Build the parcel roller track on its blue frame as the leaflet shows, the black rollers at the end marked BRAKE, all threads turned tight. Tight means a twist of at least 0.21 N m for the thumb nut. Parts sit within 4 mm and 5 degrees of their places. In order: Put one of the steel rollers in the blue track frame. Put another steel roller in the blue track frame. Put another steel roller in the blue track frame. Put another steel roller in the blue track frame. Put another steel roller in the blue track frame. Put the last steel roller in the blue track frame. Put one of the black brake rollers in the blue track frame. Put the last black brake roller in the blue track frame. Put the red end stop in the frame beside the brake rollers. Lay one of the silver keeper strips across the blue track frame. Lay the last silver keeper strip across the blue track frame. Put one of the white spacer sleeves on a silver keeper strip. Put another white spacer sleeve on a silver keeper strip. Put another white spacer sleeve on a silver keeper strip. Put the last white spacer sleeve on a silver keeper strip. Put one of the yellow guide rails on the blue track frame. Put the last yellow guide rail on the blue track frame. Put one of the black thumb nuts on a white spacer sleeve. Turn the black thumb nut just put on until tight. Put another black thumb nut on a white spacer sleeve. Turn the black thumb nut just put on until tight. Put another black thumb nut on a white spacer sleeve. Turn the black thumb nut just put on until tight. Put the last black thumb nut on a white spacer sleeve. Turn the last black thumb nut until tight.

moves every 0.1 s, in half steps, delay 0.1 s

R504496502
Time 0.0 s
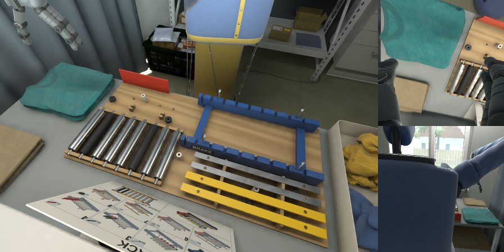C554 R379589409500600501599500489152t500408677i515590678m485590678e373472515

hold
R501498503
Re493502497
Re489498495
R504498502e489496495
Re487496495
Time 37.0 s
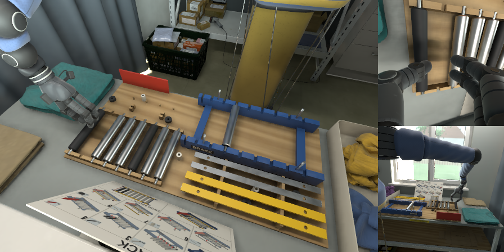C554 R409633358530595489590468469033t500471677i515527678m485528679e427504460

R535466489
R519482495
hold
hold
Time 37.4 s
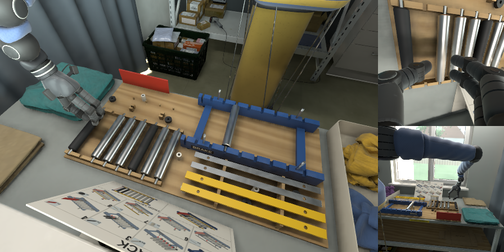C554 R414629356531594489589467469033t500471677i515527678m485528679e427502461

R508514501
R516536498
R525560493
R531574494
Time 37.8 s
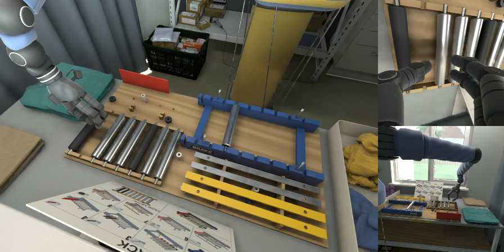C554 R416637355531594490589467469033t500471677i515527678m485528679e427506458

R528566495
R521546496e509528478
R514532497e509518478
R512522498
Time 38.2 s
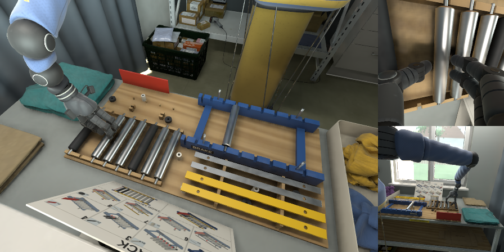C554 R421649354531594490589467469033t500471677i515527678m485528679e429512455

R508510501
R504500502500502500500
Rm500499500
Rt500504500i500495500m500494500
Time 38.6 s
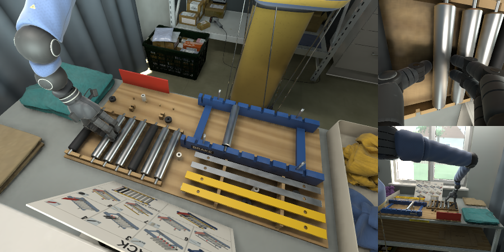C554 R421651354531594489589467469033t500472677i515527678m485528679e429513454

Rt500505500i500494500
Rt500505500i500499500m500498500
Rt500507497i500495497m500494497
Rt500515494i500489495m500488495
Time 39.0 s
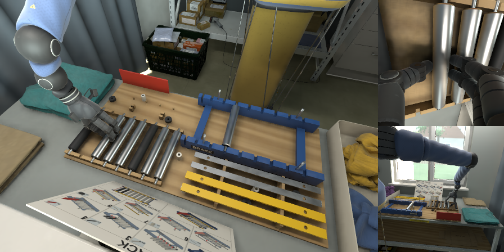C554 R421651354531594489589467469028t500474677i515525678m485525679e429513454

Rt500516493i500486495m500486495
Rt500517493i500486496m500485495
Rt500519492i500485495m500484494
Ri500484495m500483494
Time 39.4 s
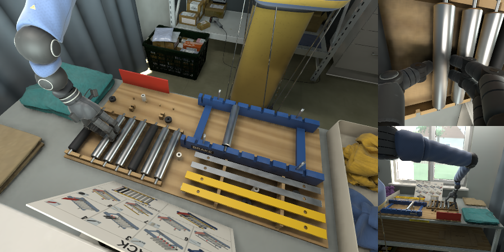C554 R421651354531594489589467469026t500476676i515524677m485524678e429513454

R504492502
R504474502t500519492
R506450502
R514422502
R524402504
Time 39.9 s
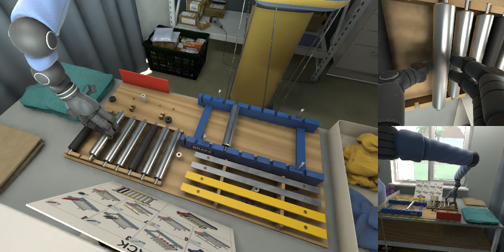C554 R423642354531594489589467469026t500475676i515524677m485524678e427508458

R534396501
R545402502501498503500e494458515
R565418499503498508500
R585440499504500510500
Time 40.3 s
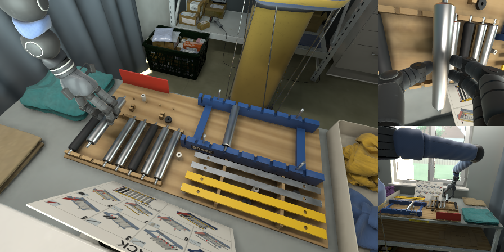C554 R430624354529595489590469469026t500475676i515524677m485524678e426501464

R599466503506500511500
R606484501507500514500e507488473
R608492500506500516500e513488460
R610494501506500516500e517490451
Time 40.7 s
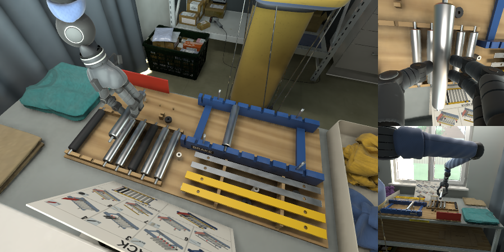C554 R455618354517598494593482467026t500475676i515524677m485524678e427496461

R609496505506500516500e519494445
R608494500506498516500e524492434
R610496503506498516500e529492426
R610498503506500516500e537490418
